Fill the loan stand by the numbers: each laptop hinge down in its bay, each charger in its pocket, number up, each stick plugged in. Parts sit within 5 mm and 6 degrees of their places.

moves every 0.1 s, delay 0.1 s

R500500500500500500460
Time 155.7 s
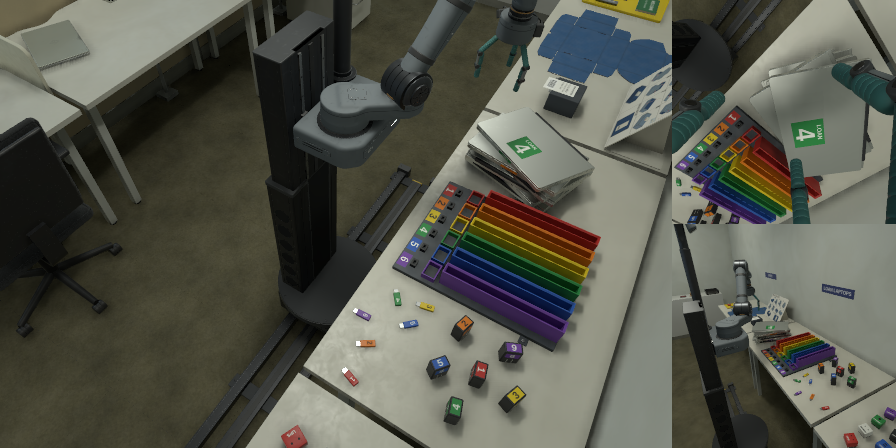C553 R626722560500600500555500583128e579630529

R500502493500499500460
R499505483500496501460
R497508469499494501460
R496511456499492501460
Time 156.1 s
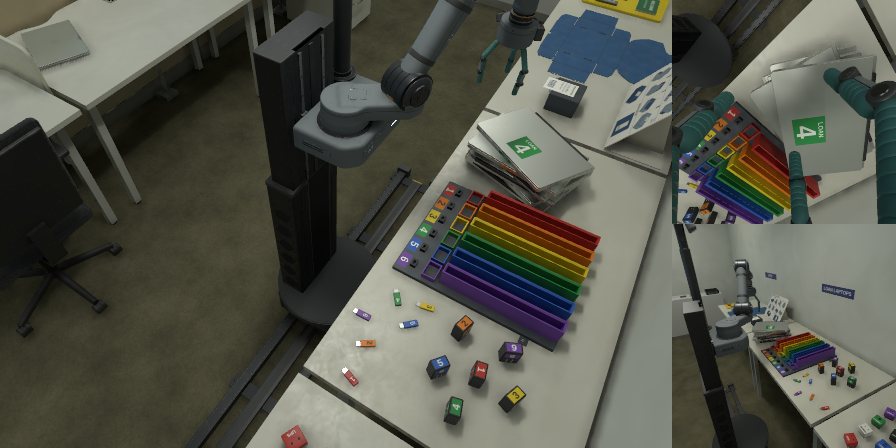C553 R626724553499600499551501586103e579629525

R495513449499490502464
R496513448498489502500
R496514448498489502500
R496514449498489502500
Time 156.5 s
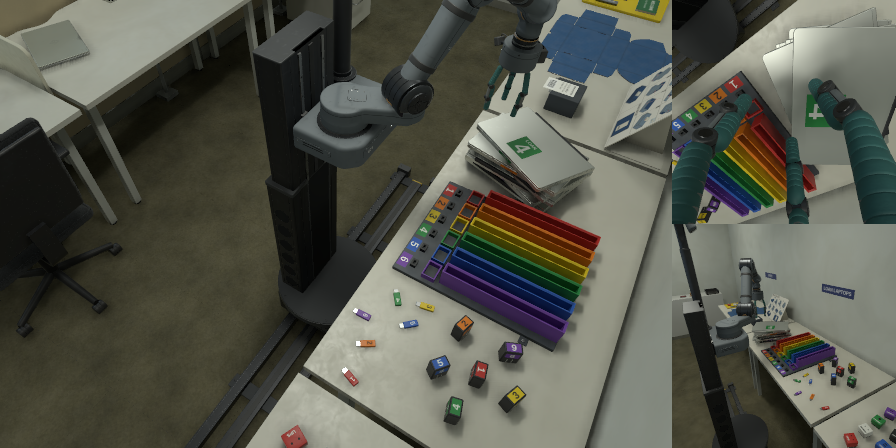C553 R624730530497600497536504593067e579627513

R496513448498489502500
R496513447498488502500
R496514448498488502500
R495514447498489502500
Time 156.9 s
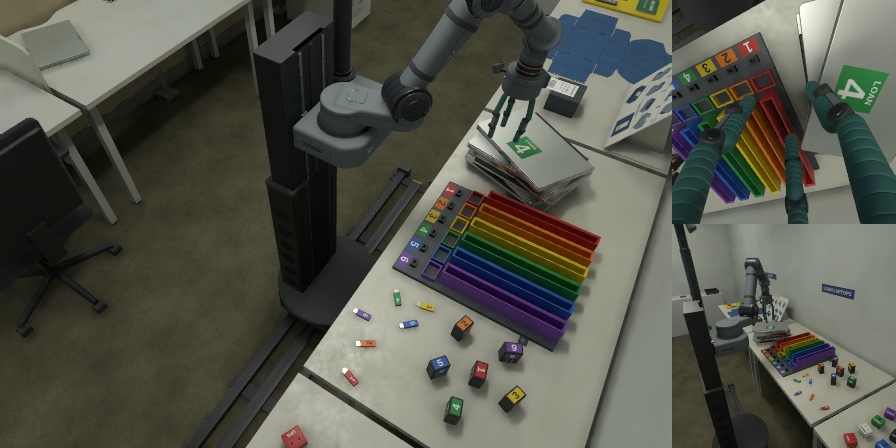C553 R621737504494600494517507598067e580627501

R496513449498489502500
R496514448498488502500
R496514448498488502500
R496513448498489502500
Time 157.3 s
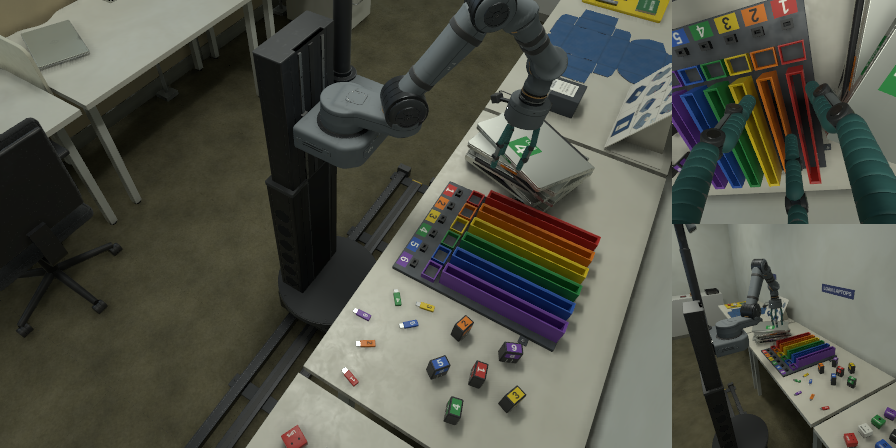C553 R620743484493599491501509600067e581629489

R496513448498489501500
R496513449498488501500
R495513449498488502500
R496513448497488502500
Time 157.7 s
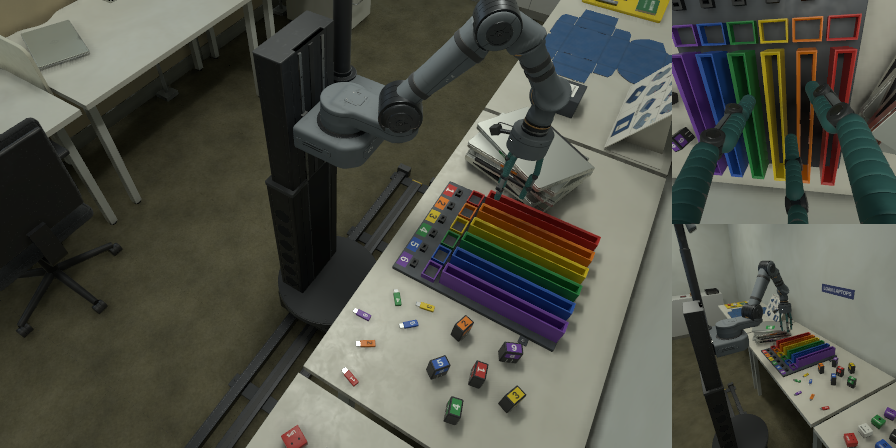C553 R618749462492599488483511598067e583633477

R497514448497488501500
R496514448498488501500
R496513449498489502500
R496513448498489502500
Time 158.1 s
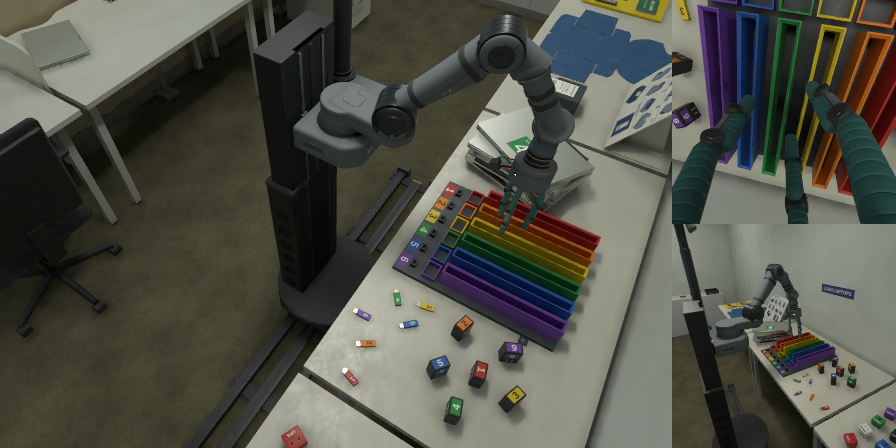C553 R616755436492598483463513592067e585638464

R496513448498488501500
R496513447498488501500
R496513448498489501500
R497514448497488502500
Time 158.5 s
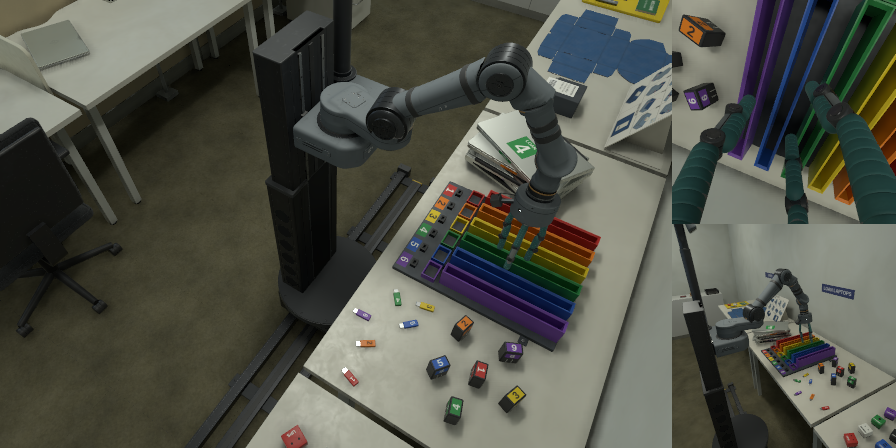C553 R614761416493598480449513585067e584645450

R497514448497488502500
R497513448498489501500
R496513447498489501500
R496513448498489501500
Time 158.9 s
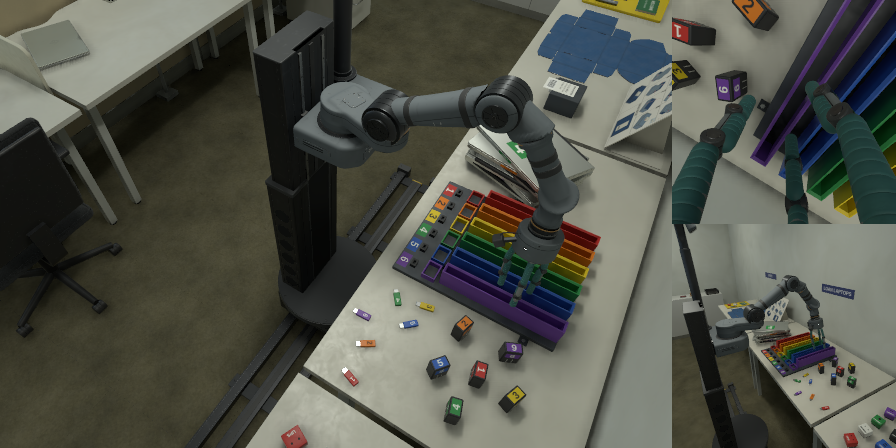C553 R612767393493597477434513574067e583655437

R497513449497489501500
R497513448497489501500
R498511457498491501500
R498508468498494500500
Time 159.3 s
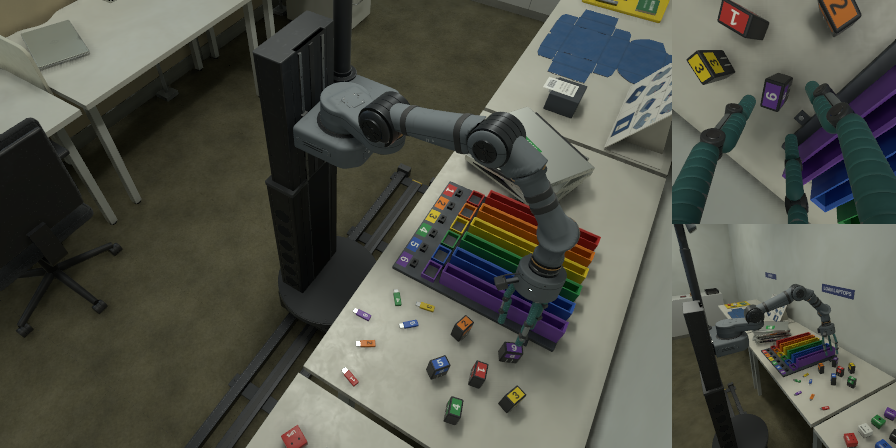C553 R610772372495596474423513563067e580668425

R500504482
R501501493499498500500
hold
hold
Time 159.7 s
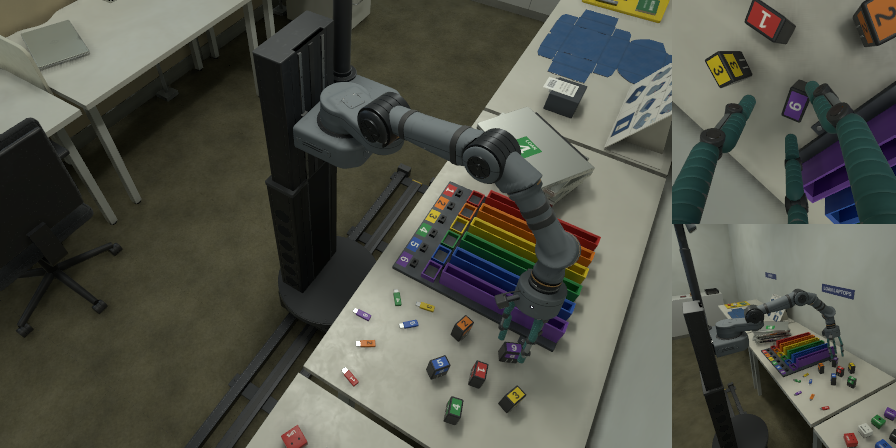C553 R610774367496596473421513560067e579671423

hold
hold
R500510499
R500519497500500499500
R500522495
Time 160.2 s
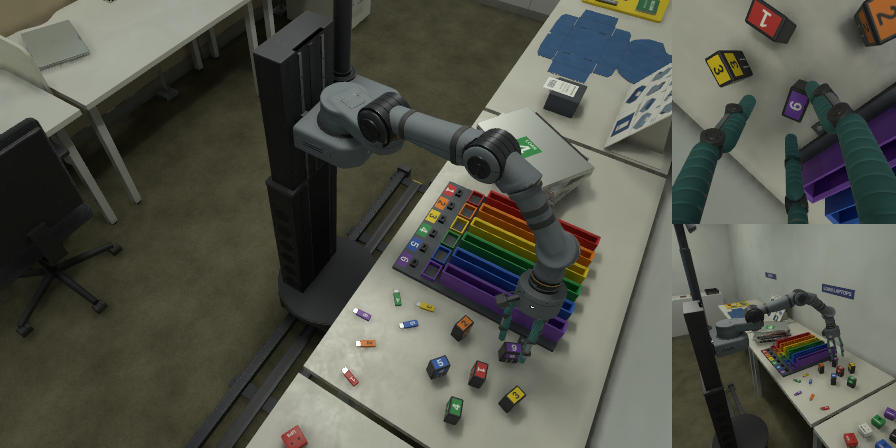C553 R610776367496596473421513560067e579674423

R499518495
R499511497
hold
hold
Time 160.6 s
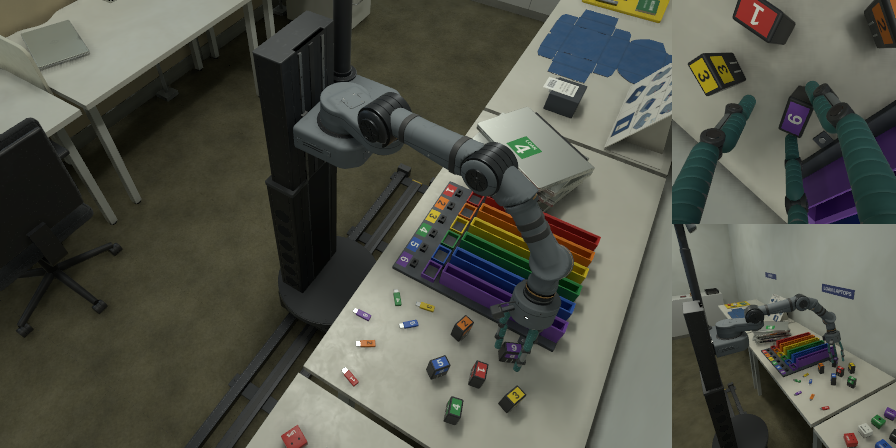C553 R610783365496596473421514560067e579679421

hold
R500500500500500500460
R500500500500500500460
R500500500500500500460
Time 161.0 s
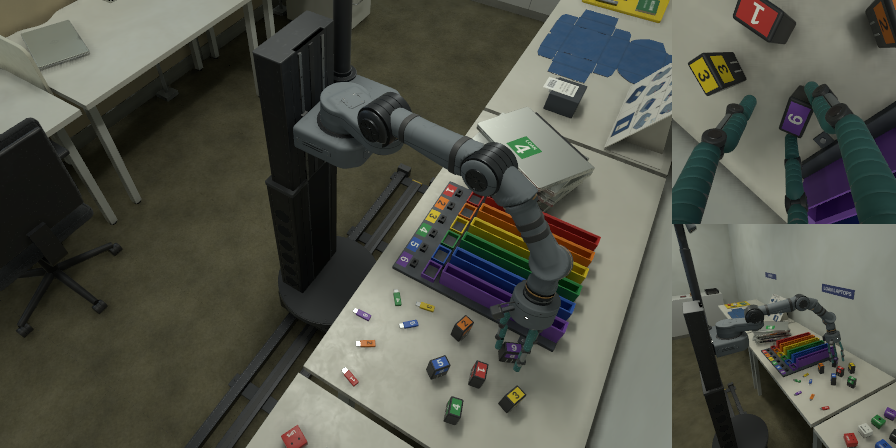C553 R610783365497596473421514560059e579679421

R500500500500500500460
R500500500500500500490
R500500500500500500490
R500500500500500500490
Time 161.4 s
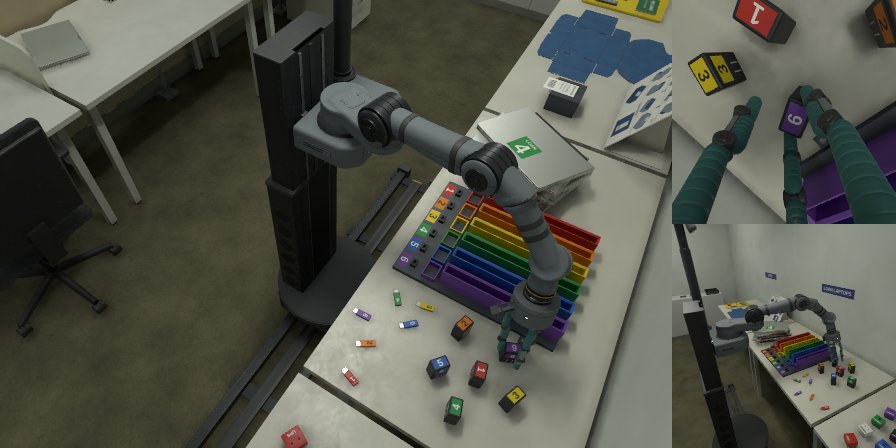C553 R610783365497596473421514560053e579679421

hold
hold
hold
R500487501500501500500
R499474502500502500500
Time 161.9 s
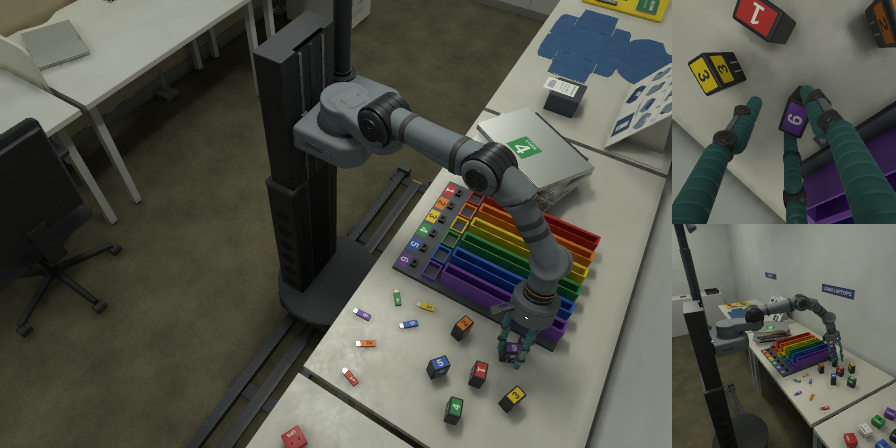C553 R610783365496596473421514560052e579677422

R495466507500508500500
R490467513500514500500
R489471517500517500500
R488478519500519501500
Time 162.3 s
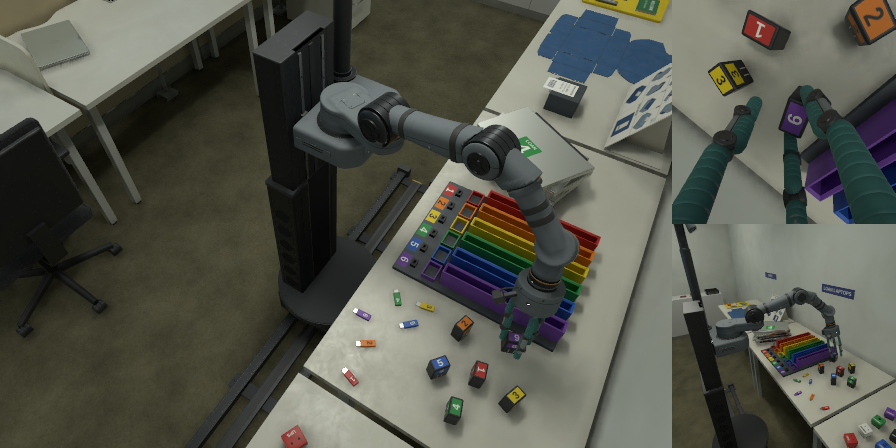C553 R607769369493596473431515570052e578664425

R487482519501520501500
R487484519501519501500
R486486520500519500500
R486487521500520500500
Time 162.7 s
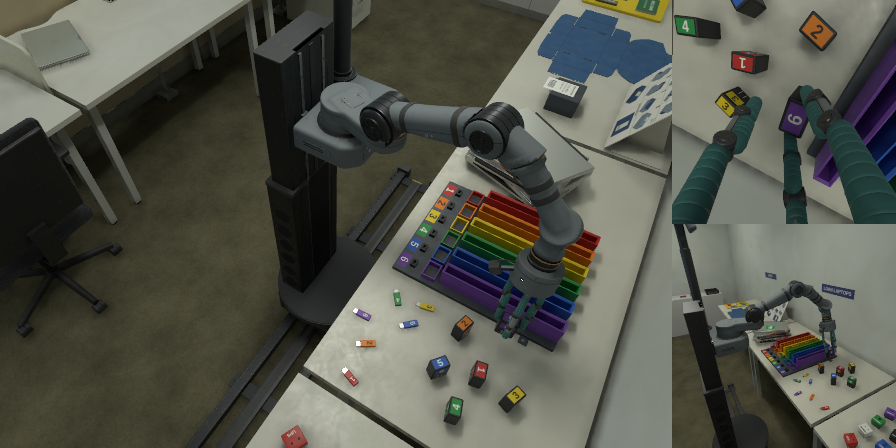C553 R602761377486596476454515587052e577656430

R486488522501520500500
R486490522501519501500
R485493522500519501500
R485494522500519500500
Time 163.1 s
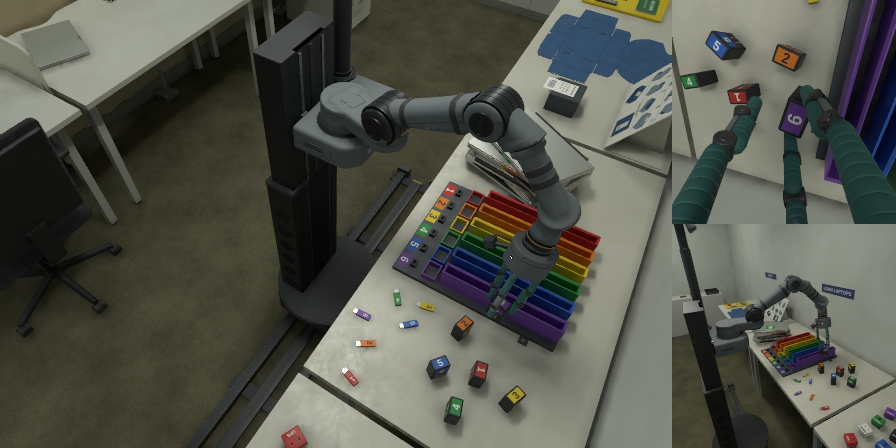C553 R596756387479596482481515597052e576650434

R484495523501519500500
R484497523501519500500
R485499524501519500500
R485500524500519500500
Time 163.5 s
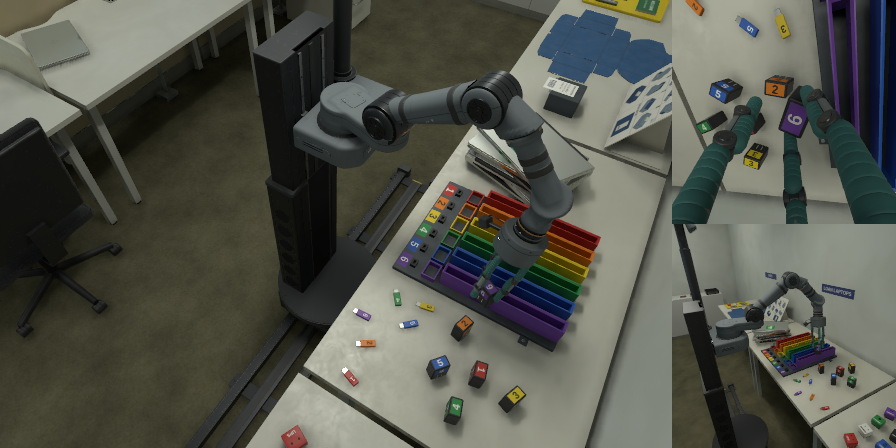C553 R589755397475596488510515598052e574645437

R485500524500519501500
R484500525501519501500
R484501524501519500500
R484502524501519500500
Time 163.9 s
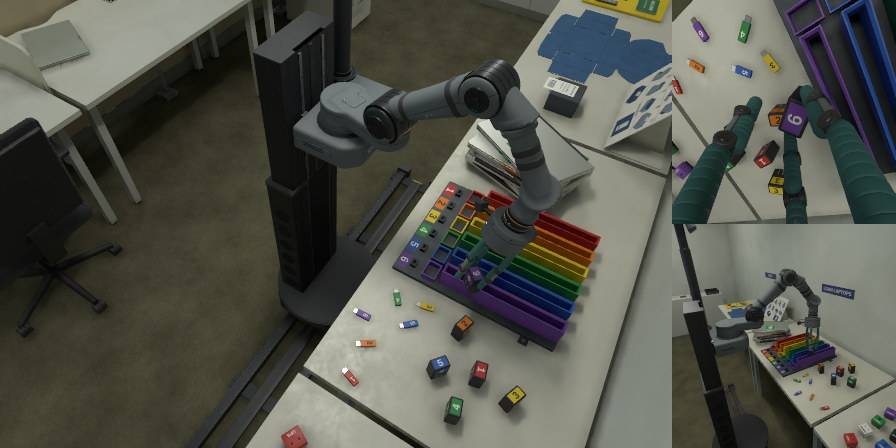C553 R582755408473596496538515591052e572641440

R485503524500519500500
R485504525500519500500
R485504524500519500500
R485505524501519500500
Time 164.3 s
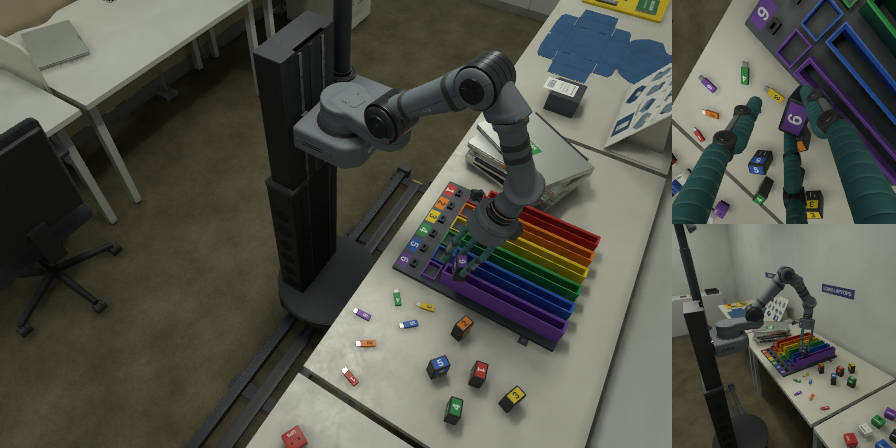C553 R575757419473596504565515574052e570638441

R485507524501519500500
R485509523501519500500
R487517521500517500500
R488526519500515500500
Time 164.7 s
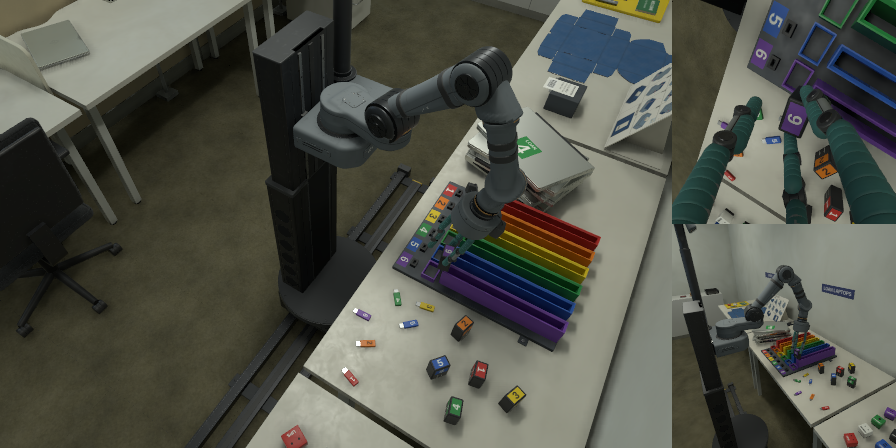C553 R569760428475596511582514556052e569638440

R493529512500509500500
R497526505500504500500
R499515501
R500504500500500499500
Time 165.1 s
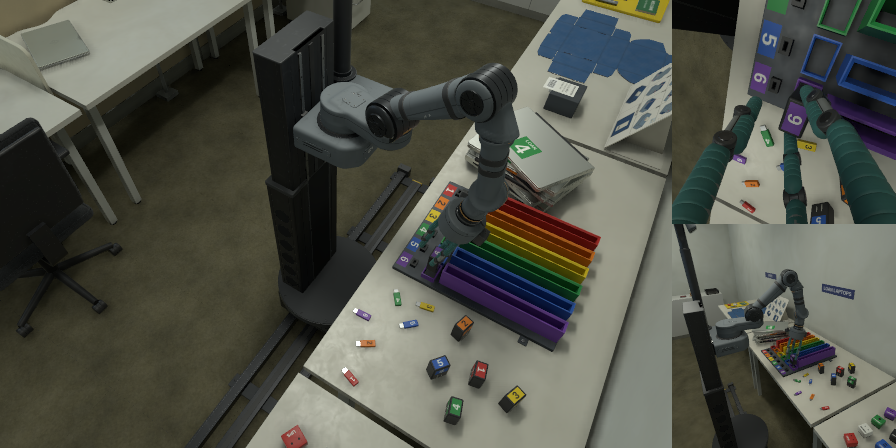C553 R566772433476596514588515545052e572645435

hold
hold
R500503499
R499507498
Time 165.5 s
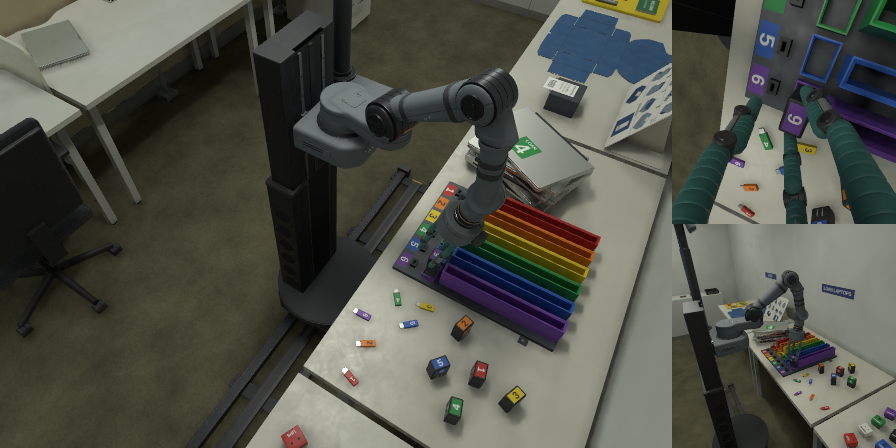C553 R566772433477596514588514545052e572645435

R499514498
R500519499500499500500
R501513500
R501504500500500500500
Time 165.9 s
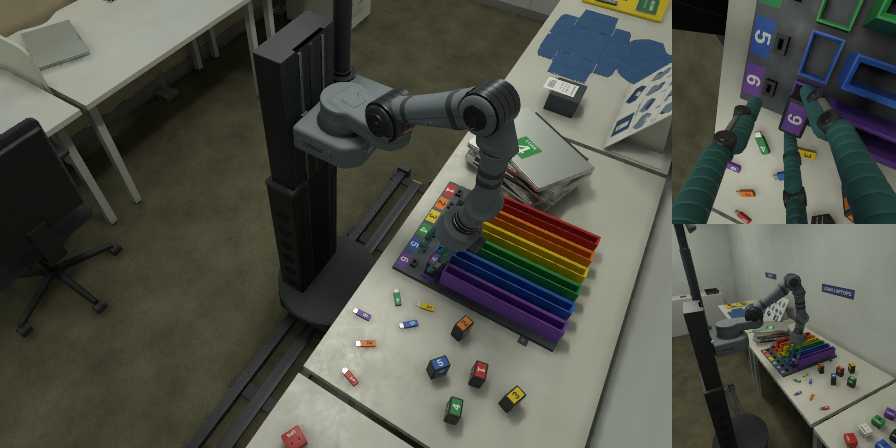C553 R566779432476596515588514546052e575650432

hold
hold
R500500500500500500516
hold
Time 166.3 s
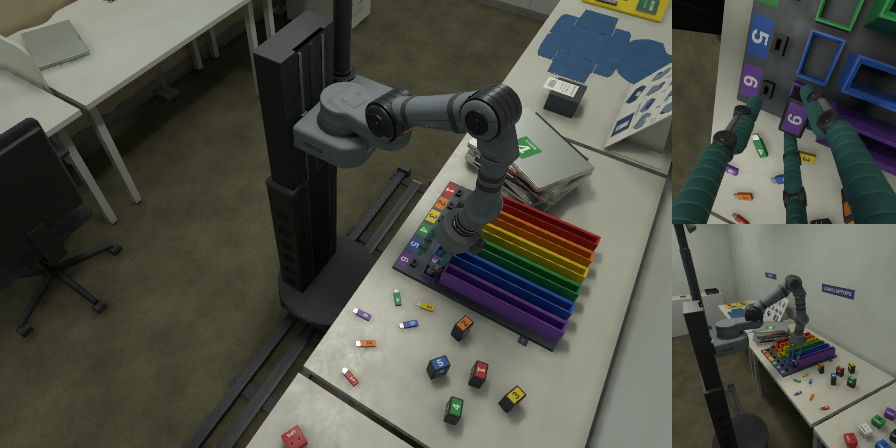C553 R566779432477596515588514546052e575650432

hold
hold
hold
hold
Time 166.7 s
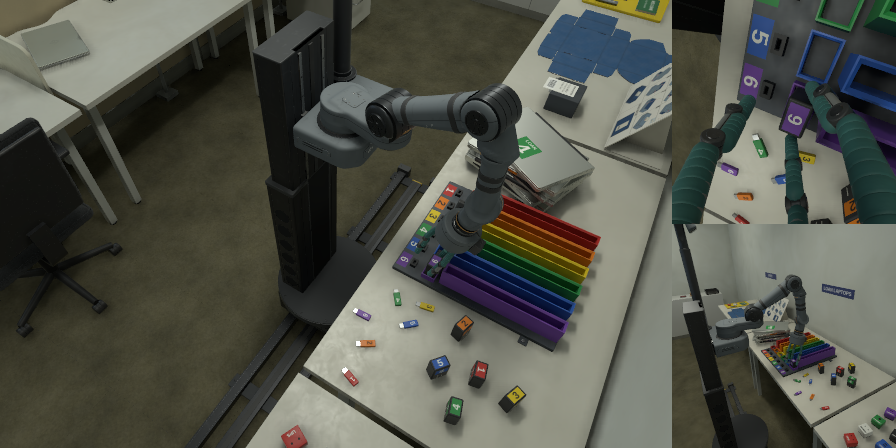C553 R566779432476596515588514546068e575651432

hold
hold
R500488499
R501477499
R501474500
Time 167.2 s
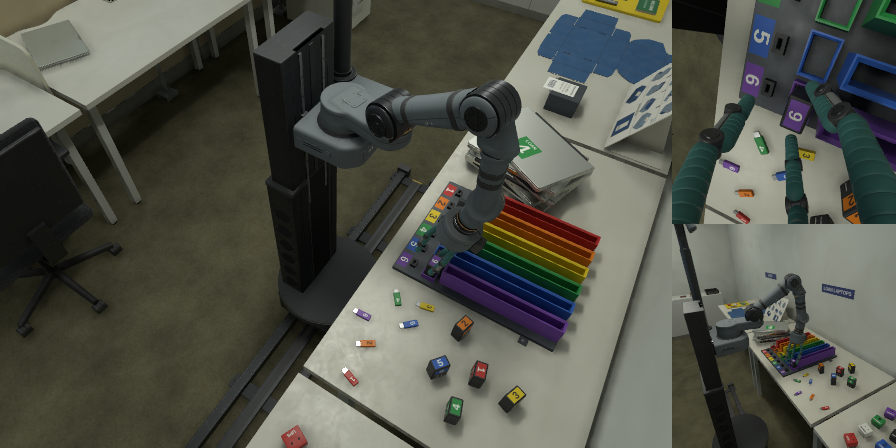C553 R566773432477596514588514546068e573646434

R501476500
R501486500
hold
hold
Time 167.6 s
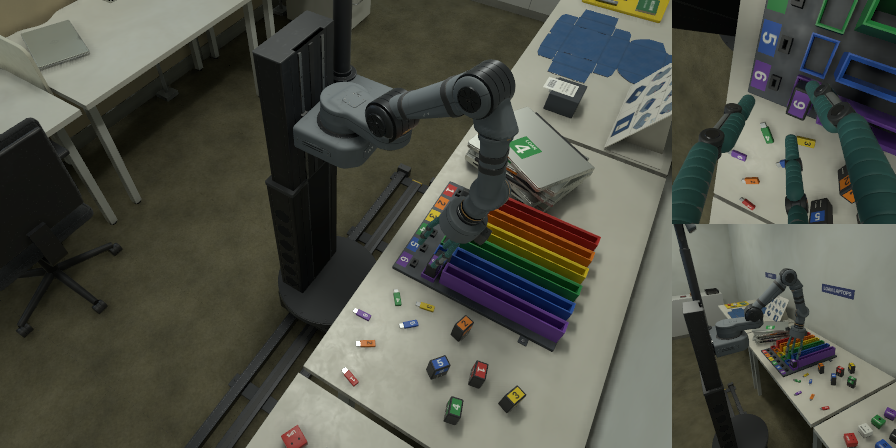C553 R567768432477596515588514546068e570641437

hold
B500495500
B500486500
B500476500
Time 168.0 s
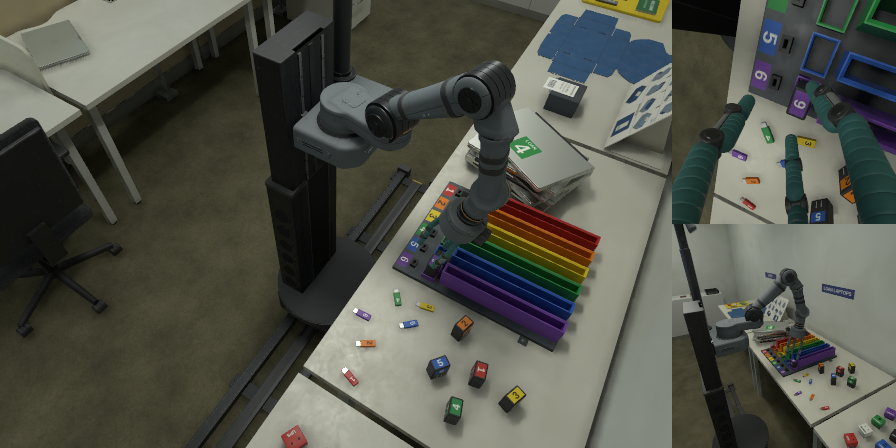C553 R566768430476596514588515546068e569642435

B500466501
B501458501
B501450501
B500444500
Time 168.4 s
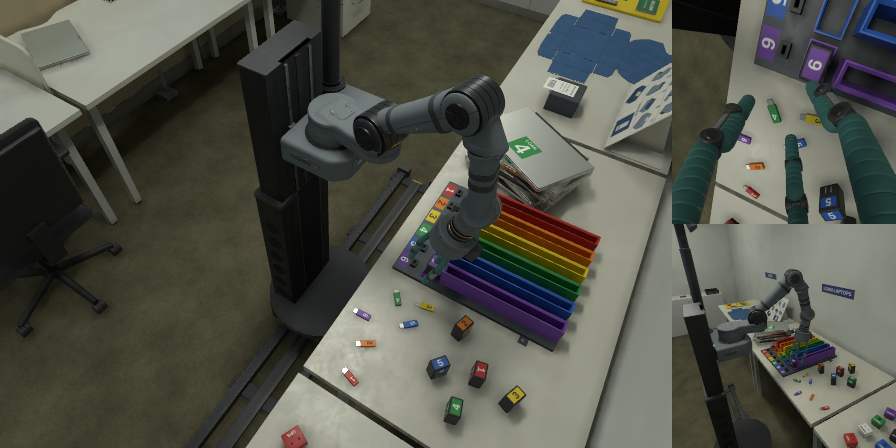C553 R556768415476596514588515546068e560641420

B500439500
B501435501
B501433501
B500432501
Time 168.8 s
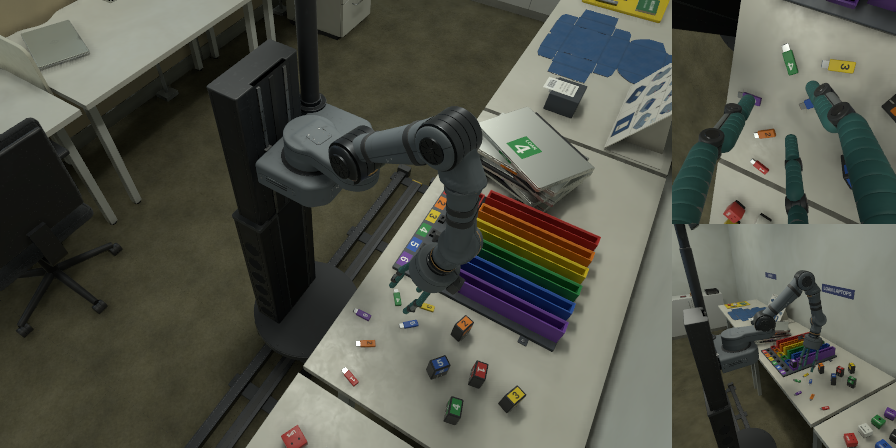C553 R539768389476596515588515546068e545641397

B500432501
B500435501
B500440501
B501444501
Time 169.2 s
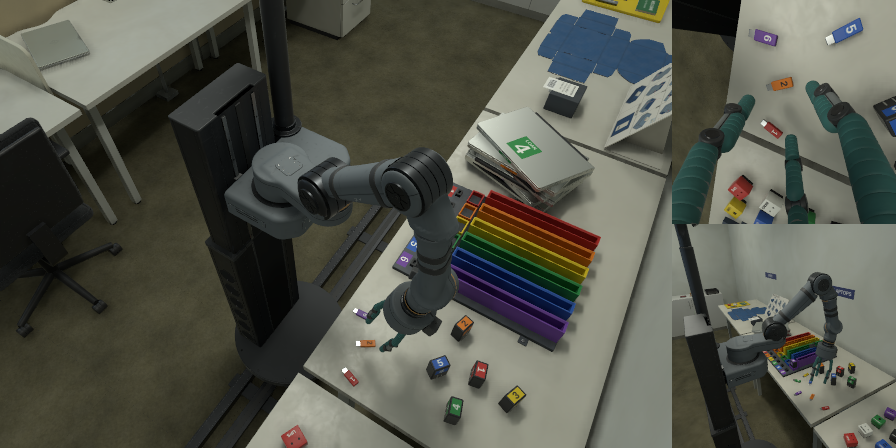C553 R524768366477596515587514546068e529642373

B501451501
B500458500
B499466500
B500475500
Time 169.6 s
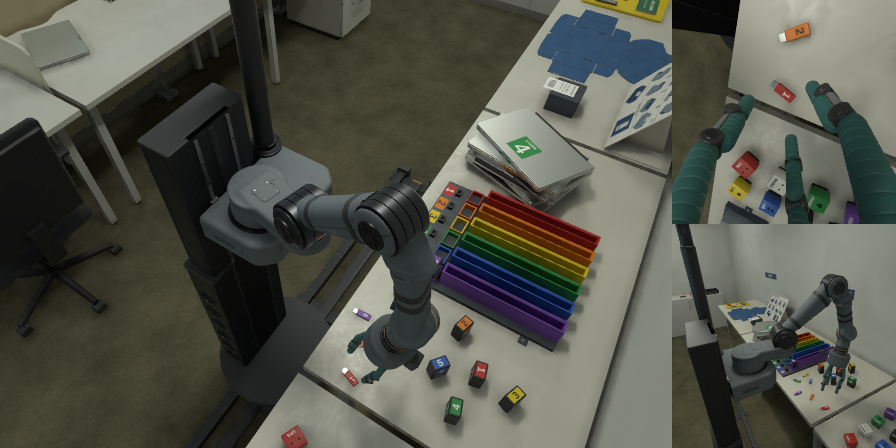C553 R515768352477596515587514547068e519642357

B501485500
hold
hold
hold
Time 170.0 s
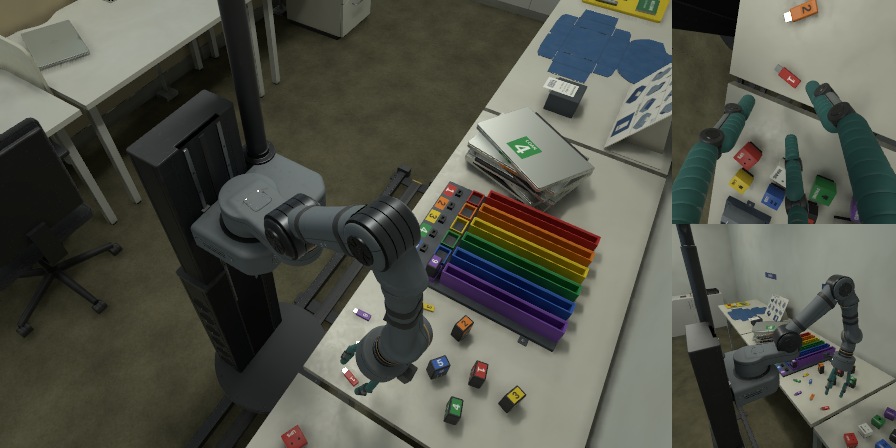C553 R513768349476596515587514546068e517642354

hold
hold
R506501501501499499481
R514502503502497497500
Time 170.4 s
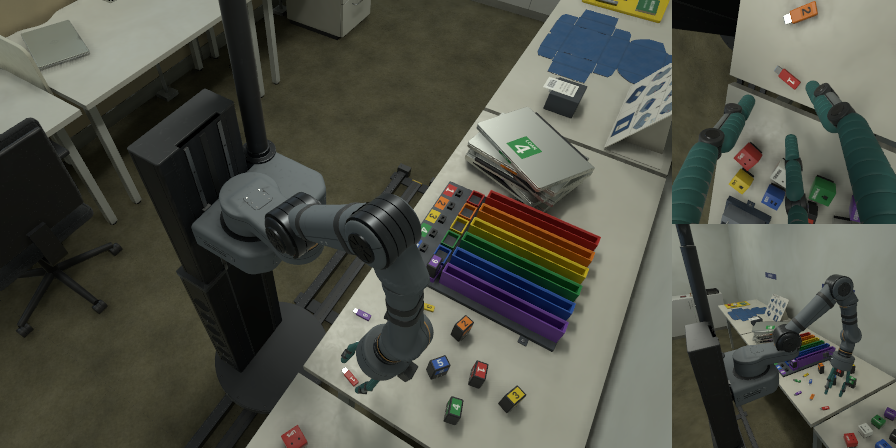C553 R514768349477596515587514547068e518642354

R527503503503494493500
R540504501505491490500
R547504501506488489500
R551504501506487488500
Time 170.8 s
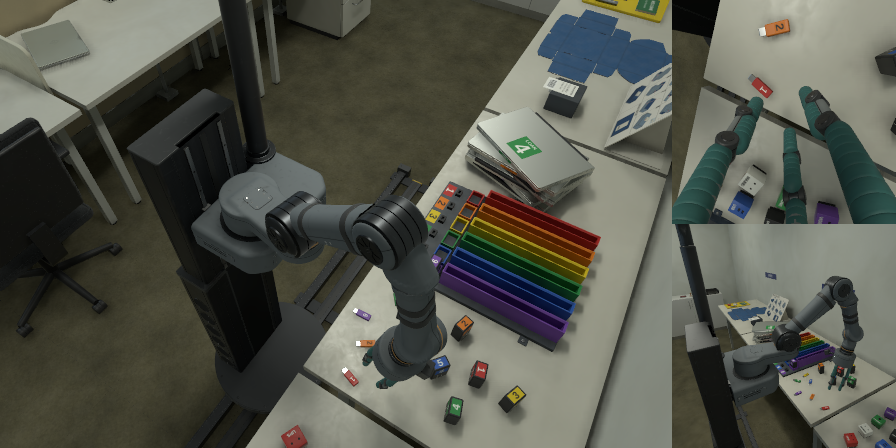C553 R530769350487597519581500558049e522645355

R552504502507487487500
R552504501507488486500
R551504501507488486500
R551504501506488486500
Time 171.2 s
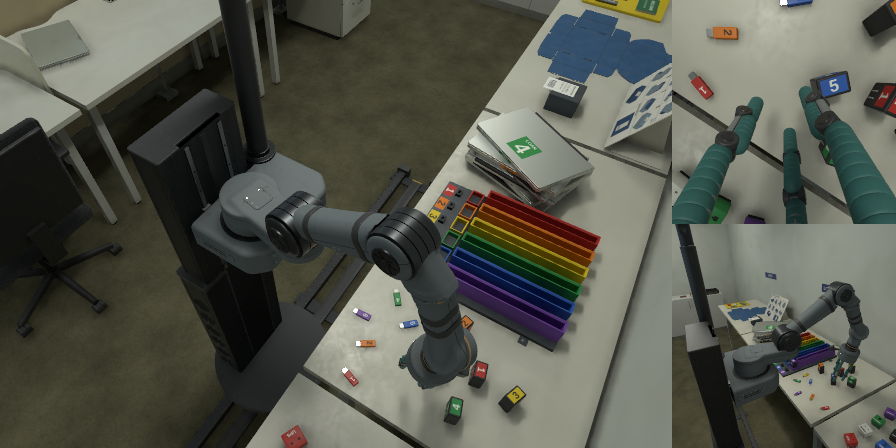C553 R555771351502596529565477573050e527652353

R551504501506488486500
R551504501507487486500
R551504501507488486500
R548504501506489487500
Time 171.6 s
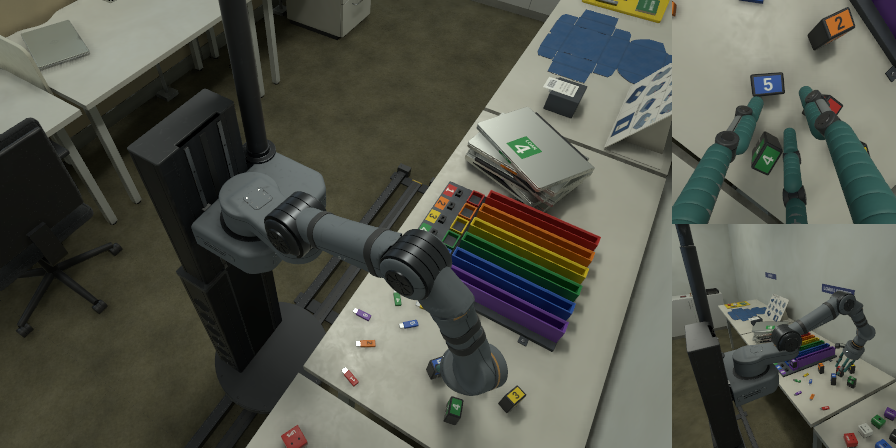C553 R577773351513591539544459580049e533664351

R537503501504492490500
R525502501503494493500
R513501501501497495500
hold
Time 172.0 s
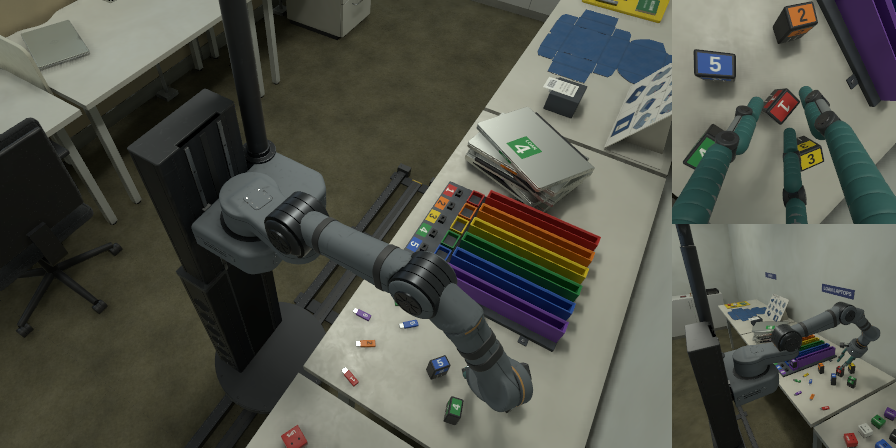C553 R586774352518588543534453582049e536674350

hold
hold
R503509504500499500500
R506518508500498500500
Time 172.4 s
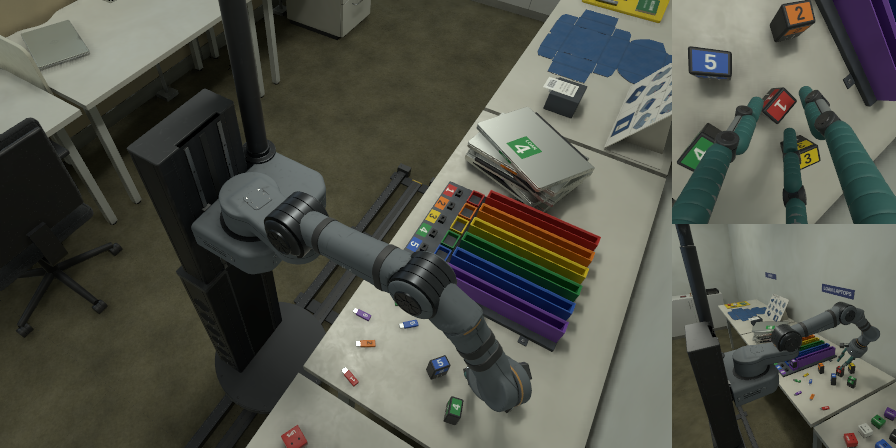C553 R586775352518588543534453582049e537675350

R506521510
R504519508500499500500
R502511504
hold
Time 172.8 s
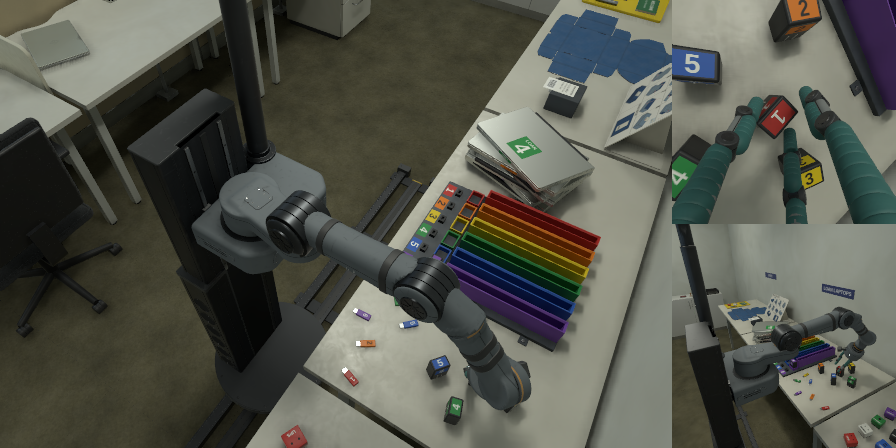C553 R588783356517588544532453582049e539681352

hold
hold
R500500500500500500460
R500500500500500500460
R500500500500500500460
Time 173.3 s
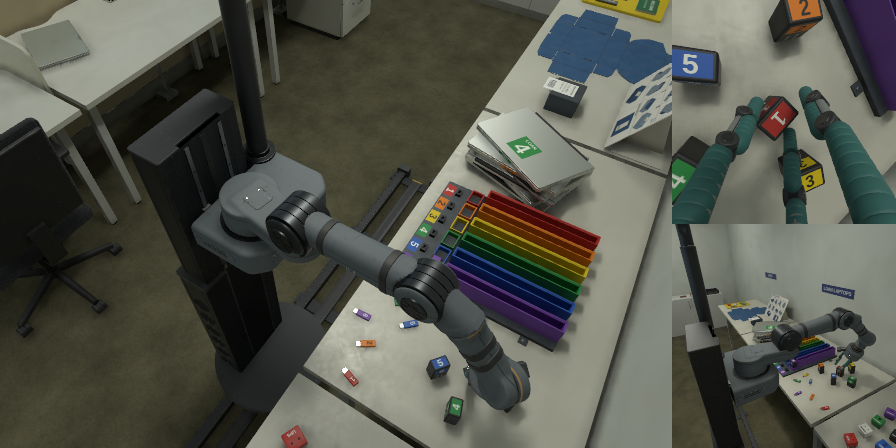C553 R588783356517588544532453582044e539681352

R500500500500500500460
R500500500500500500463
hold
hold
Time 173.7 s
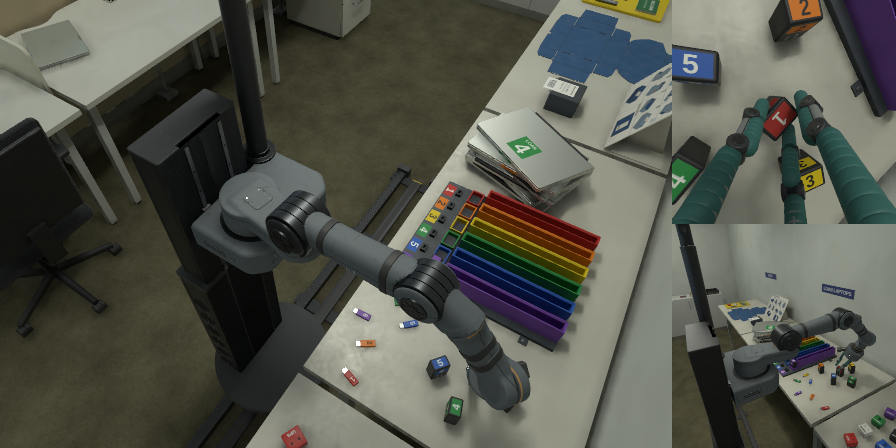C553 R588783356517588544532453582035e539681352

hold
hold
hold
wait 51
R500487501
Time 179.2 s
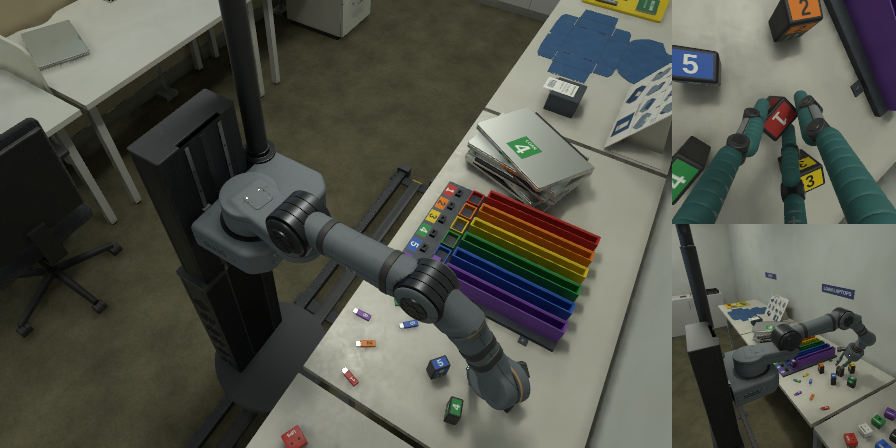C553 R588782356517588544532453582035e539681352

R501474504
R503466516500501500500
R505465531
R507469542500501500500
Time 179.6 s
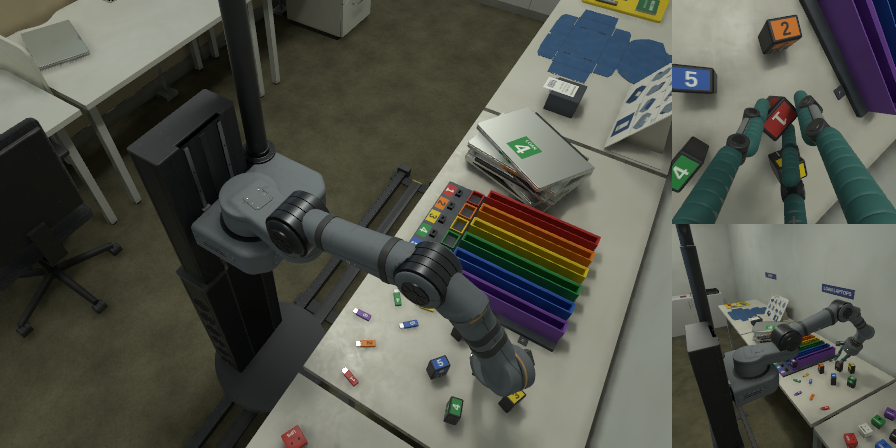C553 R590770363518588543533453582035e539667357

R508473547500502501500
R508476549501502501500
R508478549501502500500
R509481549
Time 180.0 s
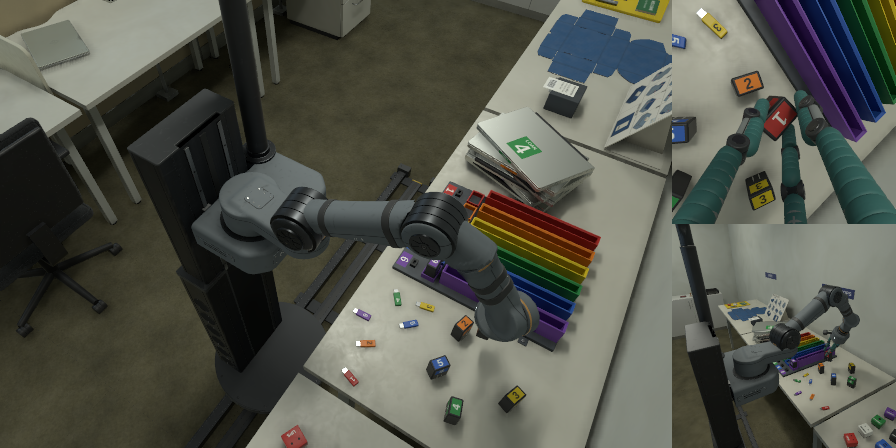C553 R593759383519588543536453581035e540653371

R509484552500502500500
R509490553500502500500
R509494553501502500500
R510497553501502500500
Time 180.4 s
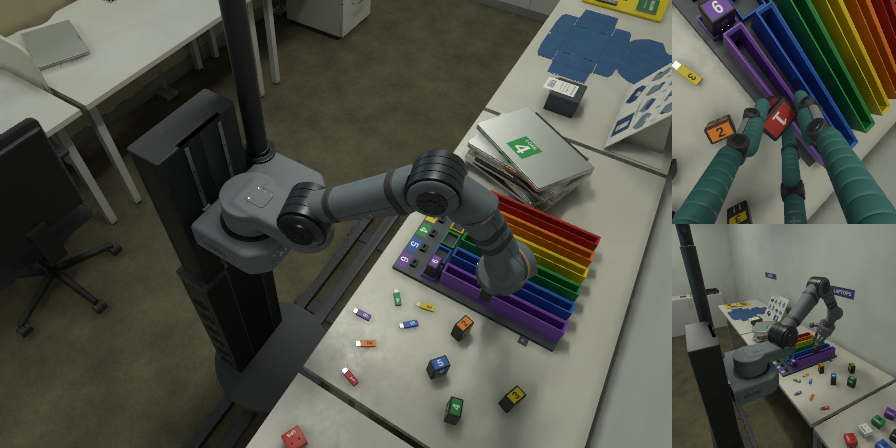C553 R597754406521588542538453580035e543646386

R510498553500502500500
R509499554500502500500
R509499554500502500500
R509499553500502500500
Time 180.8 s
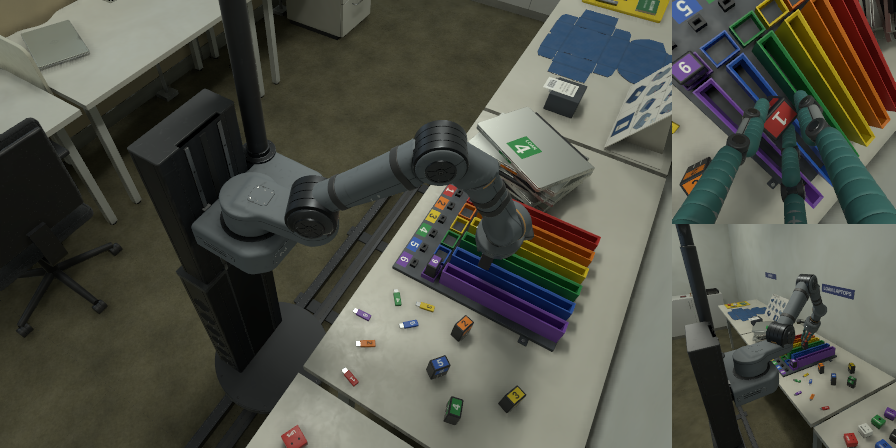C553 R602754433522588541541453578035e546645403

R510499553500502499500
R510500554500502499500
R509501554500502500500
R509501554500502500500
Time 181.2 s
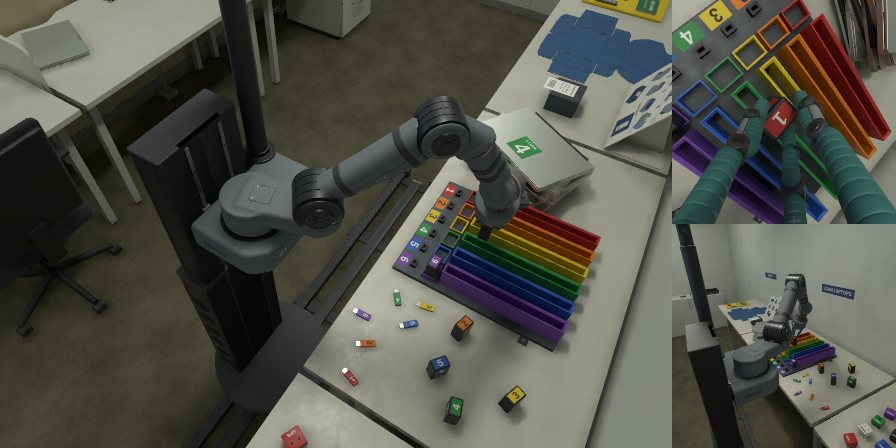C553 R606754453523589540543453577035e548646419

R510503553500502499500
R510504552501502499500
R510505552501502499500
R510507553500502499500
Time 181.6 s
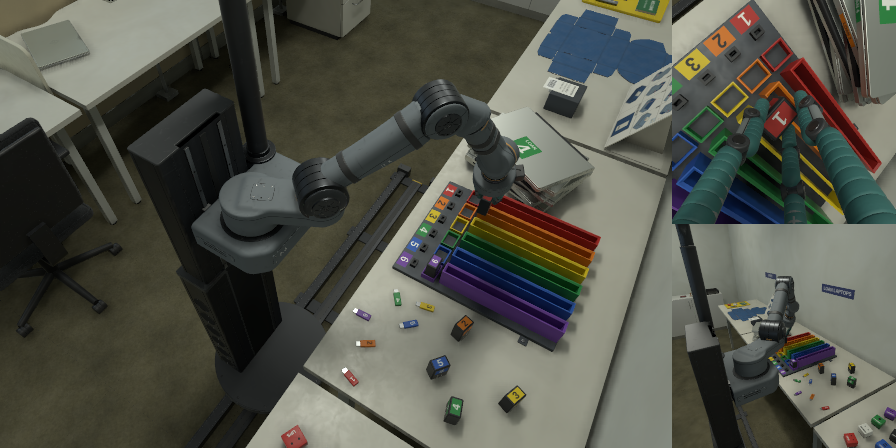C553 R610756476524588540545453576035e550650436

R509510552500502499500
R508518547500502500500
R507526538500502499500
R505528521
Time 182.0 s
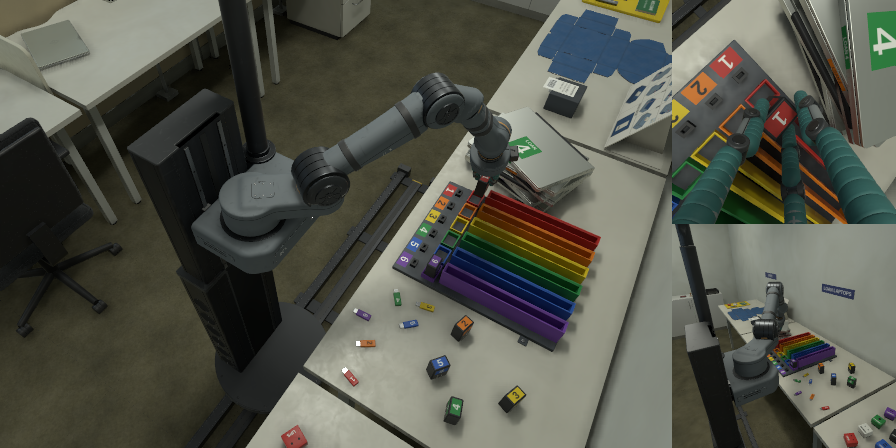C553 R613764497525589539547454575035e553660452

R503525508
R501514500
R500504498
hold
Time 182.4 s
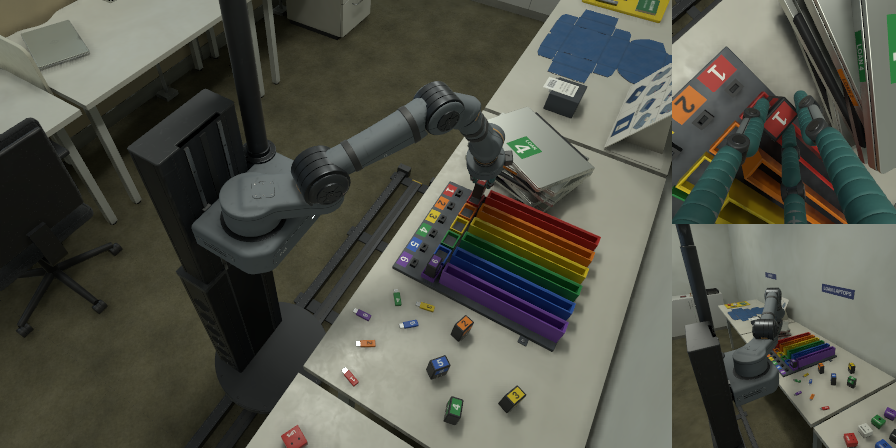C553 R614771499527588539547453574035e554666454

R500500499
hold
hold
hold
